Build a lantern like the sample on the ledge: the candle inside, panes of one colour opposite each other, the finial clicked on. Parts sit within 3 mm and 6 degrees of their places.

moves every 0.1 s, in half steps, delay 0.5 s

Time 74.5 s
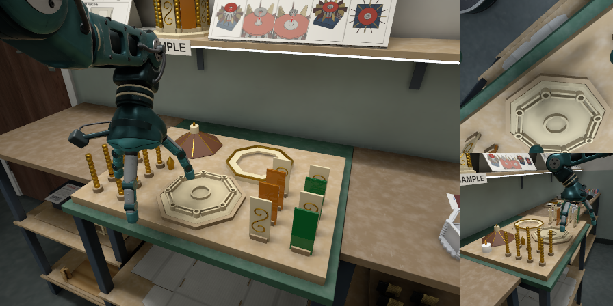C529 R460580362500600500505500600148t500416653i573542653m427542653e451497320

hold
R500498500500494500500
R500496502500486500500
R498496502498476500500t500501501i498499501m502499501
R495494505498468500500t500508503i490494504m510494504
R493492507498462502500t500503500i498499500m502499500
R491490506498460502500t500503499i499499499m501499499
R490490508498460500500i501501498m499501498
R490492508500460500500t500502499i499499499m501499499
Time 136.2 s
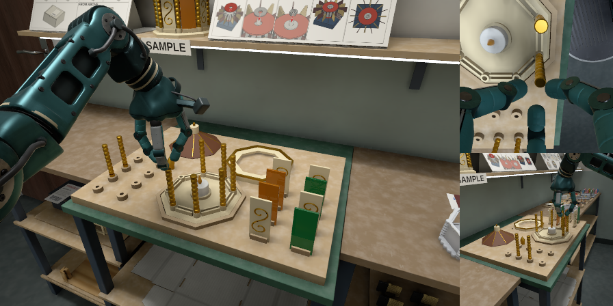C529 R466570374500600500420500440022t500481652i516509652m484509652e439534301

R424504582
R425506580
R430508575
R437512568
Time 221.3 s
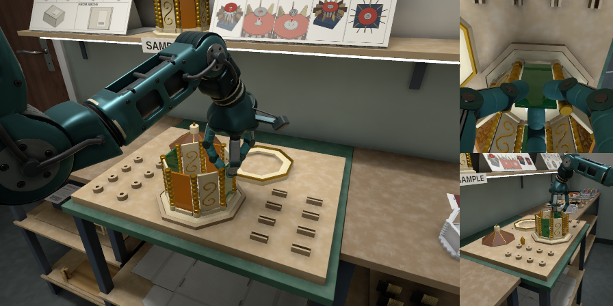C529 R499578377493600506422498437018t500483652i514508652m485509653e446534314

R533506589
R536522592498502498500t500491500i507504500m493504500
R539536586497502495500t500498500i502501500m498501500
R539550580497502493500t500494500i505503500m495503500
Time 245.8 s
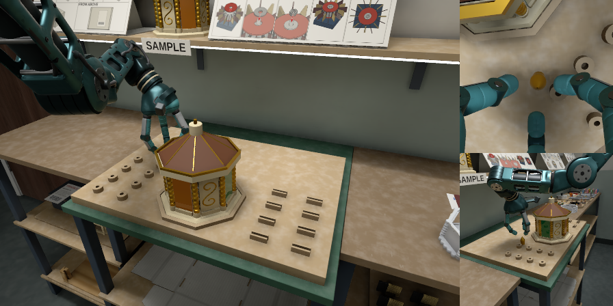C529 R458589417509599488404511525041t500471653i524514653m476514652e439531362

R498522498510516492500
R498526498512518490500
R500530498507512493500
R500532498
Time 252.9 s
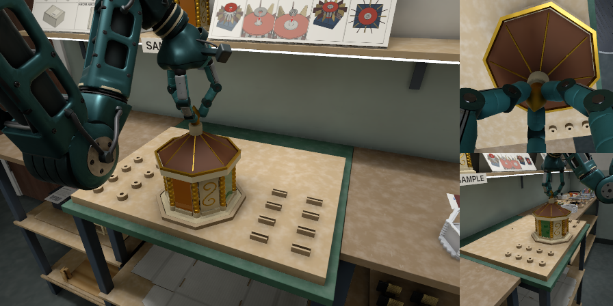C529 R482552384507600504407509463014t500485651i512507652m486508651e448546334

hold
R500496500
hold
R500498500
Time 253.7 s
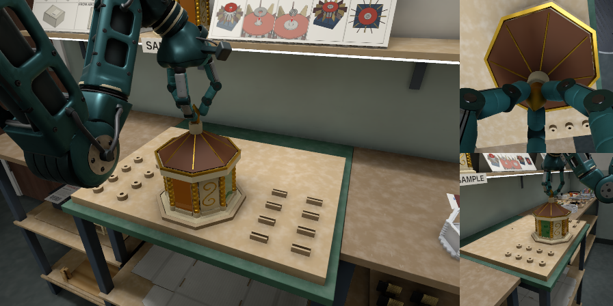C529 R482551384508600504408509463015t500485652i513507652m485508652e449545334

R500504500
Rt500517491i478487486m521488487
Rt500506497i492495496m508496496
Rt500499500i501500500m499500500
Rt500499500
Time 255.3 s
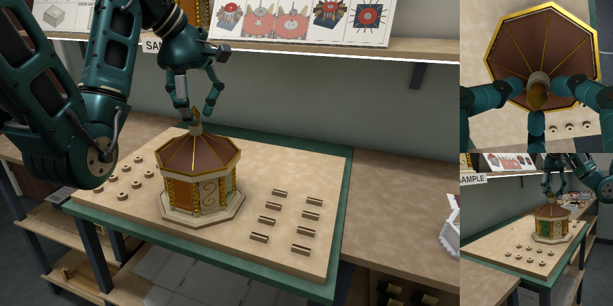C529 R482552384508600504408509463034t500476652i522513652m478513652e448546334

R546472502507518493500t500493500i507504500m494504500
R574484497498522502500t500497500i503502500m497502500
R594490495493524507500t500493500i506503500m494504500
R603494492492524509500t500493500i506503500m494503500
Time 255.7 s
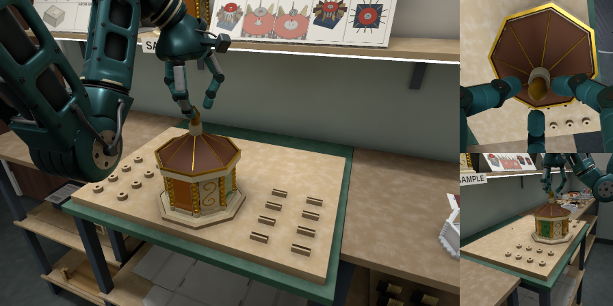C529 R482547384509599506408510463036t500474652i523513652m477513652e449545336

R587492493495518507500t500494500
R560492494497510504500
R529494497
R508498499500502498500
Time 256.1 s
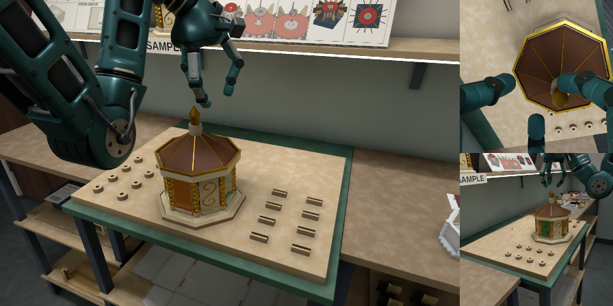C529 R493542384512599507404514476047t500468652i528516652m473516652e453542341

hold
hold
R500500500
hold
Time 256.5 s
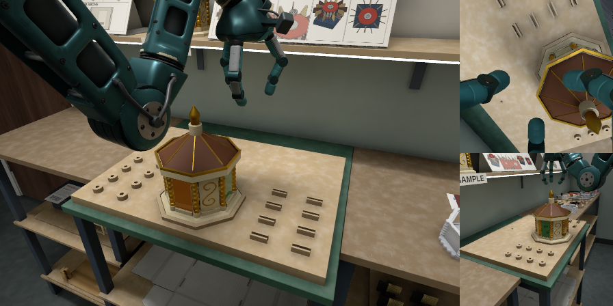C529 R509541383508600502401508486060t500462652i533519652m467519652e464537346

hold
R498500498
hold
hold
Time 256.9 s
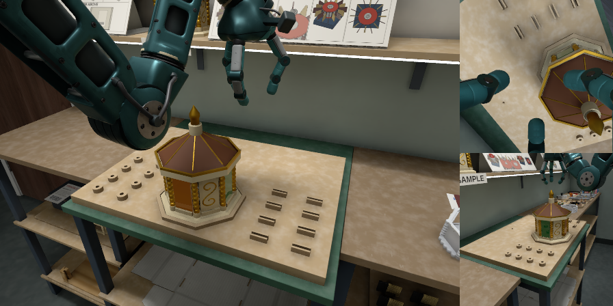C529 R509541383509600502401509487060t500462652i533519652m467519652e465537346

hold
hold
hold
hold
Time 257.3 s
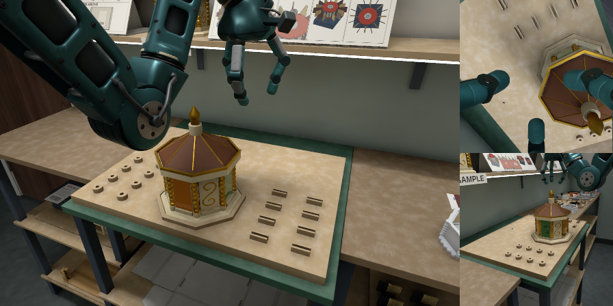C529 R509541383509600502401509487060t500462652i533519652m467519652e465537346

hold
hold
hold
hold
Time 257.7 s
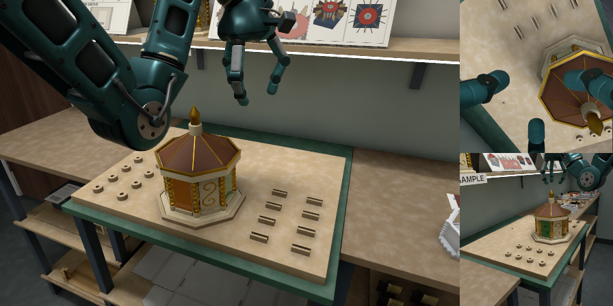C529 R509541383509600502401509487060t500462652i533519652m467519652e465537346

hold
hold
hold
hold
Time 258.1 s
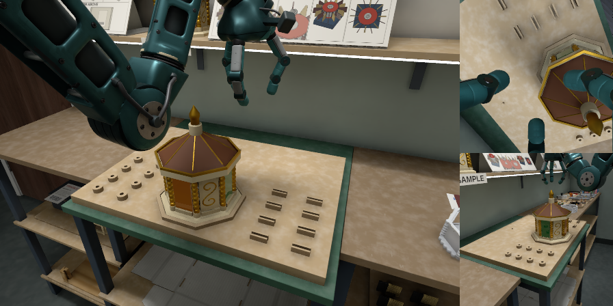C529 R509541383509600502401509487060t500462652i533519652m467519652e465537346

done
